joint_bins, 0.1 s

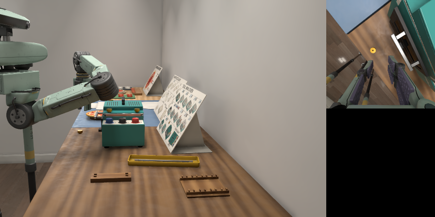R joints -13 108 -61 122 -59 103 59, 289 336 153, 0 -1 -100, 99 -10 0, 38. Torso joints 616. Base. Camera 1199 -1028 473, -32 93 -20, 94 33 2

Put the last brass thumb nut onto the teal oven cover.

123 126 121 133 122 122 95 81 127 128 128 128
